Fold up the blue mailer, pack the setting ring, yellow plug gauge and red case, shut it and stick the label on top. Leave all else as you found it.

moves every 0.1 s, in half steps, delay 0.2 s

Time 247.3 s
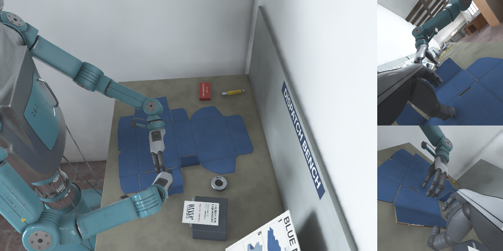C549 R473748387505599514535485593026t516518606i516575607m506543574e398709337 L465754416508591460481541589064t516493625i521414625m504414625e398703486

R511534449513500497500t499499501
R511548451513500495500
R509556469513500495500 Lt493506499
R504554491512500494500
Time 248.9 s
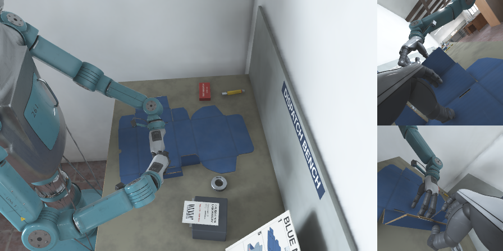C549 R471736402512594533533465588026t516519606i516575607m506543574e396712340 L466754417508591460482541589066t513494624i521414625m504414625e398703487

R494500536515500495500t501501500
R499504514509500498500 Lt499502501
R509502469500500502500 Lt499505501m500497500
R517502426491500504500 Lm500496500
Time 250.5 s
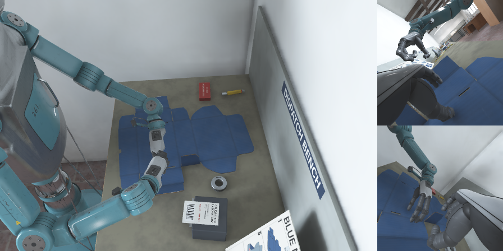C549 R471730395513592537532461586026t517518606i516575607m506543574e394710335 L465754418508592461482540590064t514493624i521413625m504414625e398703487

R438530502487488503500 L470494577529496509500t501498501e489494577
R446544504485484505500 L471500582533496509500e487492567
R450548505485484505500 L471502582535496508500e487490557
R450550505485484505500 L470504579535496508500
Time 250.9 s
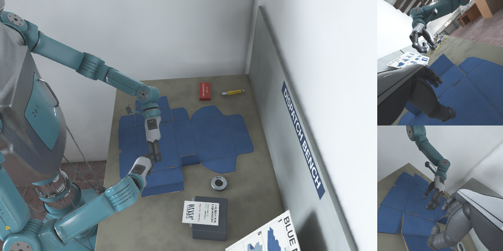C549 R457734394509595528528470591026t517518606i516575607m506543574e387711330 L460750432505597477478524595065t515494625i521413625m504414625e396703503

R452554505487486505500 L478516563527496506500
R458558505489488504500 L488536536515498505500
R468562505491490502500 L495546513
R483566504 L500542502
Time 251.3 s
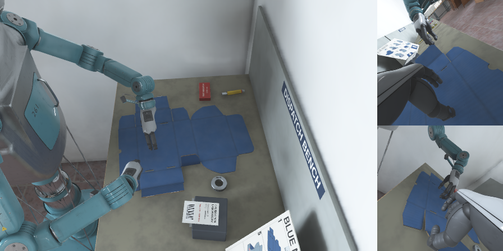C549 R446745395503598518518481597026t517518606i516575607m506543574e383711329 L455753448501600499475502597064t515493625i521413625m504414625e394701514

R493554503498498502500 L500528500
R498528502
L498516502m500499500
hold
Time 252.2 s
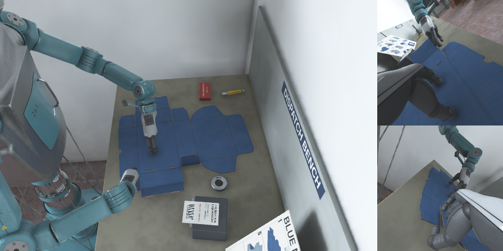C549 R443758396502599515515485598026t517518606i516575607m506543574e380713331 L455758448500600500475500597066t516495625i521414625m504414625e393702512

R503516507 Lt499496500
R500508508 L500516502502500500500
R499502514 Lt499495500
R498502516
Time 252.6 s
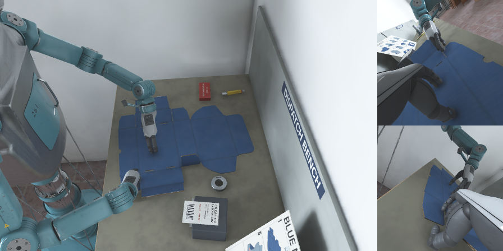C549 R443763398502599516514484598026t516518606i516575607m506543574e379715334 L455758448500600499475501597066t515495624i521413625m504414625e393702512

R501498513 Lm500498501
R501494506 Lt499494500
R501486506t500501500 Lt499494501
R501478506
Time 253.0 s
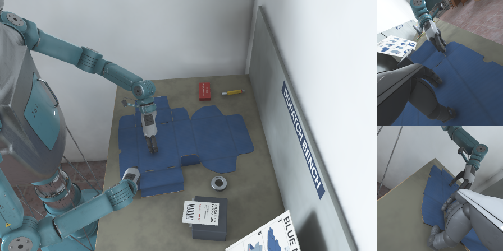C549 R443762401503599515514485598027t516518607i516575607m506543574e380715335 L455758448501600499475501597066t515494624i521413625m504414625e393702512

R500470510 Lt499494501m499497502
R498464516t500502499 L498516502
R497460524
R497458532t500503499 Lt499494500
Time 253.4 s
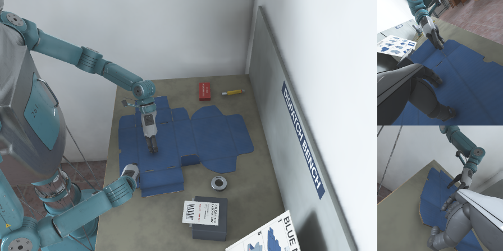C549 R443757401503599515514485598027t516517607i516575607m506543574e380715334 L455758448501600500475500597065t515494625i521414625m504414625e393702512

R495462542 Lm500496501
R493468550t501503499e510512527
R492480556
R491492559504500501500t500503499
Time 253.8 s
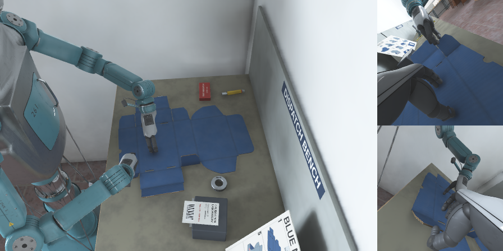C549 R442748407503599515514485598027t516517607i516575607m506543574e383714335 L455758448501600500475501597064t515493625i521413625m504414625e393702512

R490506561 Lt500495500m500496501
R491518559506500499500
R494528554508500500500t499498501
R493526550510500500500t500498501
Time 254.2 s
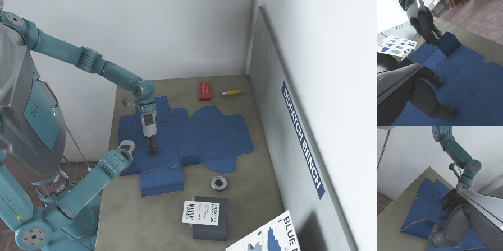C549 R439745420503599516514484598023t517522605i516575607m506543574e385717342 L455758448501600500475501597064t515492625i521413625m504413625e393702512

R492530543508500500500t500498501 L498512500m499496501
R494536536507500497500 L498504500
R496538526507500497500t500499501 L498490500
R498536516t500499501 L500470500t500499500
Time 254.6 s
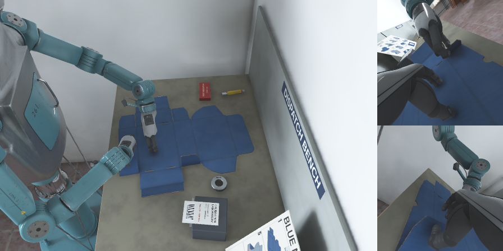C549 R438751430503597522514477596025t516519606i516575607m506543574e383720349 L455758448501600500475500597063t515491625i521413625m504413625e393702512

R498526508504500499500 L500464500t500503500m500501500
R500514502 L500478500t500504500m500503499
hold
hold
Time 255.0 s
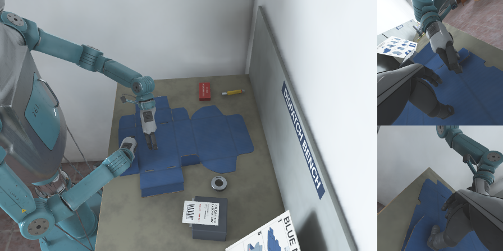C549 R438758433504597526514474596026t516519607i516575607m506543574e381721351 L454753448500600500475500597063t515490625i521413625m504411626e394701514

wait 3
R498500500
Rt501499500
hold
Rt501500499
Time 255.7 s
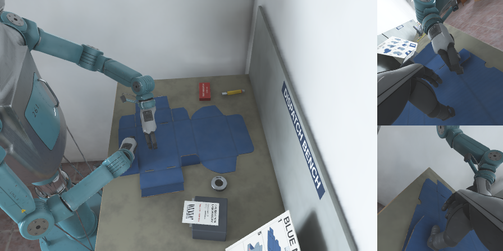C549 R437758433504597526514474596026t516518607i516575607m506543574e381721351 L455753448500600500475500597064t515492625i521413625m504413625e394701514

hold
R500494498
R501462486e502498492
R505426470
R507406459
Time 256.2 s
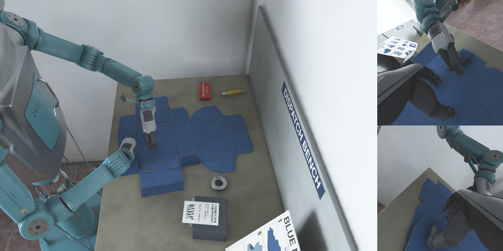C549 R437757433504597526514474596026t517518606i516575607m506543574e381721351 L455753448500600500475500597064t515492625i521413625m504413625e394701514

R507408459t499500500
R504442474500500502500
R502478490
hold
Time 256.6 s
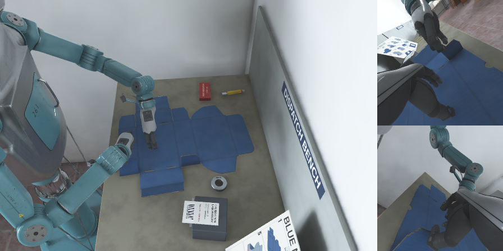C549 R438740425505597526514474596026t517518606i516575607m506543574e384719345 L455753448500600500475500597064t515492625i521413625m504413625e394701514

hold
hold
hold
Rt500500501i500500501
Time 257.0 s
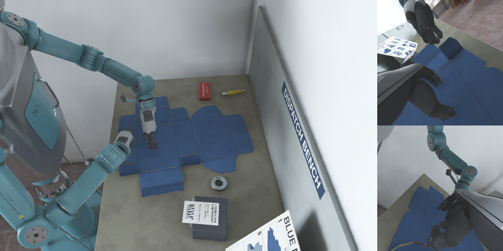C549 R439737424504597525514474596026t516518606i516575607m506543574e385718344 L455753448500600500475500597064t515492625i521413625m504413625e394701514

Rt501498505i500504507m500500505
Rt502491513i500514515m499504522
Rt500480516i502524516m498526543
Rt497474511i504521509m498550542
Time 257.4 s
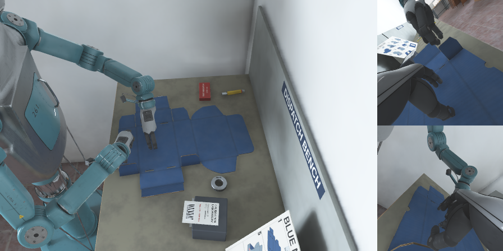C549 R439737424504597525514474596029t517517609i516578612m506543578e385718344 L455753448500600500475500597064t515492625i521413625m504413625e394701514

Rt498479504i505511502m499558526
Rt500490500i503506499m500534508
Rt500495499m500518500
Rt500498500
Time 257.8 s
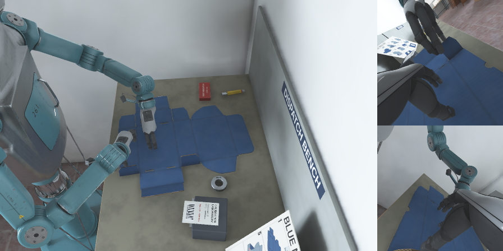C549 R439737424504597525514474596094t515490624i520602625m504596626e385718344 L455753448500600500475500597064t515492625i521413625m504413625e394701514

hold
Rm500502500
hold
Lt500503500i499497500m500507498
Lt500509500i497490500m501526488
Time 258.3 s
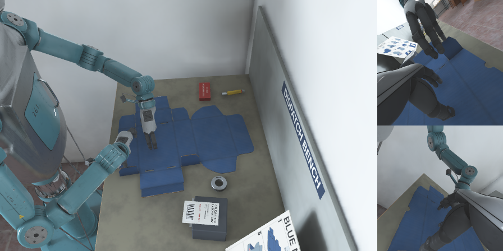C549 R439737424504597525514474596096t516488623i521606624m504606625e385718344 L455753448500600500475500597064t515492625i521413625m504413625e394701514

Lt500516499i495484499m502538470
Lt501516498i496485498m502533458
Lt501512498i497491498m502518467
hold
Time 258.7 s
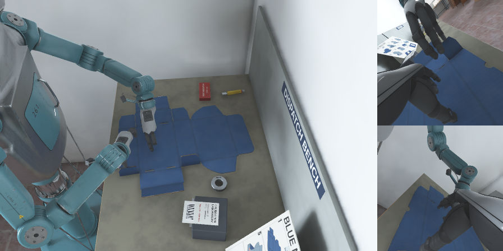C549 R439737424504597525514474596096t516488623i521606624m504607625e385718344 L455753448500600500475500597066t515504624i517400625m504446604e394701514

Lm500502493
Lm500500495
Lm500499496
hold
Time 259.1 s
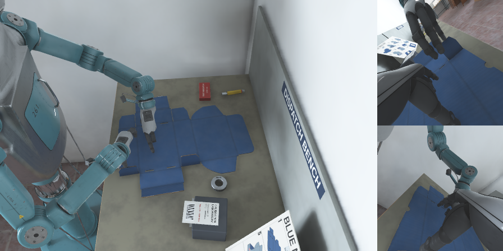C549 R439737424504597525514474596096t516488623i521606624m504607625e385718344 L455753448500600500475500597072t515513623i515394624m506457578e394701514

R505500503t499508501i500494501m500497500 L503500505t500492502i500507502m500500499
R538496521492494500500t499513501i500488501m500492500 L517496533498492500500t500486502i500513502
R577490542482484500500t500517501i500485501m500487500 L536492568495482497500t500485500i500516498
R600488555477480501500t500510501i500488500m500487500e622460585 L546492588493478496500t500488496i500512495
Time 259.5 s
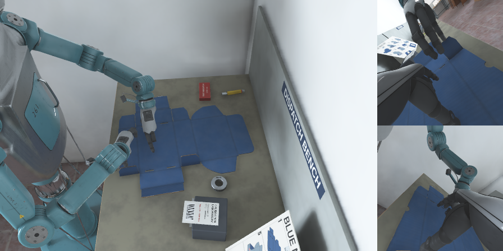C549 R440737425504597525514475596096t516491623i521602625m504605625e386718344 L455753449500600500475500597067t516509624i515398625m506456575e394701514

R604488558477480501500t500507500i500495500m500488500e614446593 L547492591493478496500t500490490i500511488
R598498555478480499500i500497500m500495500e605428587 L546488588493478496500t500488484i500511485
R591514549480482500500t500502500m500500501e593418578 L546488588493478496500t500490486i501510488
R566552533486490499500t500508500i500494500m500499500 L546490588493478496500t500495492i501503494
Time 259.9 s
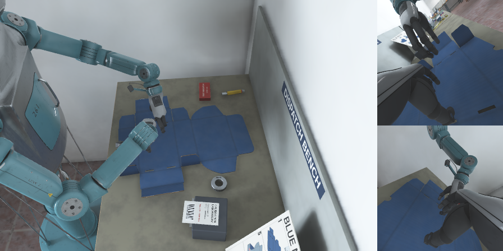C549 R460735435500600509500491600068t515505624i521588625m504589625e409710360 L465751467503600495460506591039t516491618i515418617m506457574e392699521

R533588516492496498500t500501500i500499500m500498500 L546492588495478497500t500496497i500502499
R509596504t500499500 L544492586495478495500t500498499i500501499
R500584500 L543498583495478495500i500501500
R500564500m500499500 L535530565495484497500
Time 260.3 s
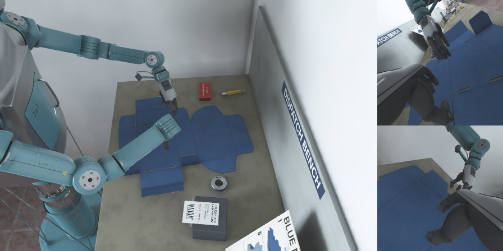C549 R472748441499600500492500600062t515510624i521585625m504588625e421699374 L475748485507599490446512583027t516483607i516424608m506457574e392696525

R500544500 L524560540496490499500
R500524498 L513550517
L505520503500498498500
L502504500
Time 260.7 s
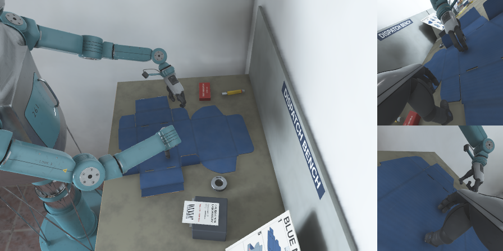C549 R472758441500600501492499600064t515507624i521586625m504586625e419700378 L481756497509599487438516577026t516482607i516425608m506457574e395695522

Ri501500500
L502502500
R499516496 L502514498502500502500
Rm499501500 L505526495
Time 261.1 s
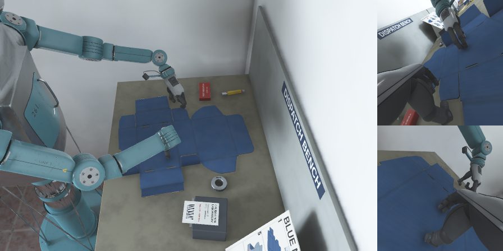C549 R472758441501600501492500600065t515507624i521586625m504586625e419700378 L481757498510599488437516576026t516482607i516425608m506457574e396695521

R499518496m499502501 L505530495
L503524497
Rt499501500 L503514495
L505506489
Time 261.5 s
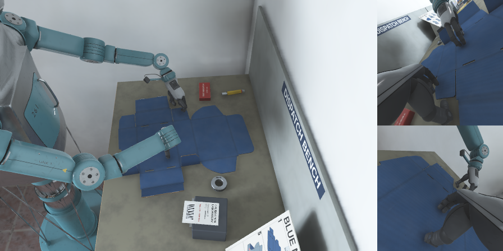C549 R472758441501600501492500600065t516506624i521586625m504586625e420700378 L482762497509599488437515576026t516482607i516425608m506457574e398695517

Ri500501500 L505502485
Rt498502501 L505502485
L504498491
L504492493500500500500t501499500
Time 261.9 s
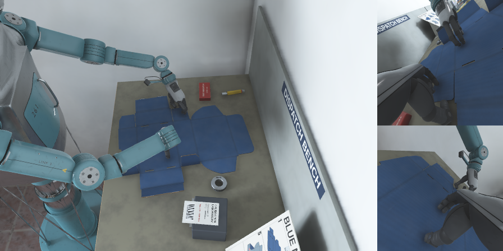C549 R472758441501600501492499600065t516506624i521586625m504586625e420700378 L482763494510599488437515576026t516482606i516425608m506457574e399695515

Rm500503501 L504482493
L504474491t502498499
Ri500501501 L504468484
Rt498500500i500500501 L505464479t502497499
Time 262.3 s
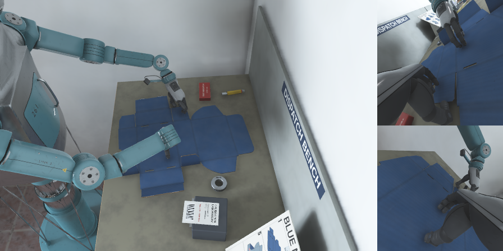C549 R472758442501600500493500600065t516506625i521586625m504586625e420700378 L482760494510599489437515576027t515483607i516425608m506457574e398695516

Rt499503500i500497500m500500501 L507460469e496494518
Rt500507500i499494500m500498500 L509460461t503497499e499492512
Rt500513499i499492499m500496499 L509466453t503497499
R499518494t500513500 L510474447t503497499
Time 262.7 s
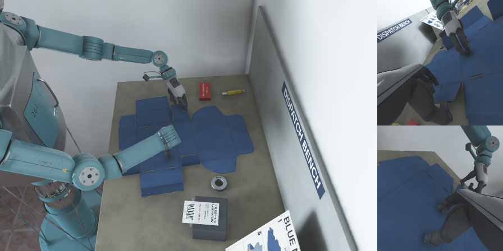C549 R472758442501600501493499600065t516506625i521585626m504586625e420700378 L483752491510599489437515577027t515483607i516425608m506457574e397695520

Rt500511500i500494500m500498500 L511486441498500500500t502497499
Rt500507500i500499501m500501501 L512498437496500499500
Rt500503500i500501501m500502501 L512512439495500497500t501500500
Rt500501500i500502500m500502500 L510522445495498497500t500501501
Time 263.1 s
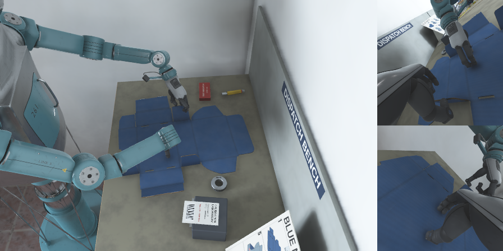C549 R472758441501600500493500600056t516511625i521581625m504582625e420700378 L485745480510599488437516576023t518479605i516425608m506457574e398693519

Rt500499500i500503500m500502500 L509532451495498497500t499503502
Rt499498500 L509532451493500494500t499503502
Ri500504500m500502500 L507534459495500495500t499502501
Rt499498500 L507540469495500495500t499502501
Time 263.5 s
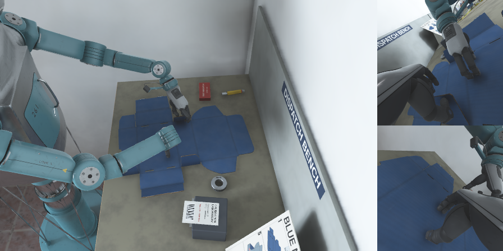C549 R472758441500600500492500600056t516511625i521581625m504584625e420700378 L487749468512598485437520575024t518480606i516425608m506457574e400696513

Ri500505500 L505540479
Rt499497500 L503536486497500497500t499501500
L503522495
hold
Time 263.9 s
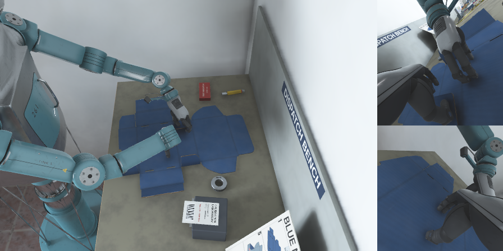C549 R472758441501600500493500600057t516511624i521581625m504585625e420700378 L488756462515597481438524575026t516482607i516425608m506457574e400698505

hold
hold
hold
L504502501
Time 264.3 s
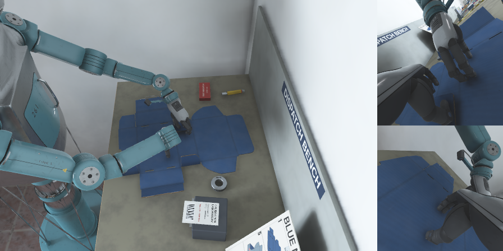C549 R472758441501600500493500600057t516511624i521581625m504585625e420700378 L488758461516597481438525575026t516482607i516425608m506457574e401698503

hold
L504502501t500499500
hold
hold
hold
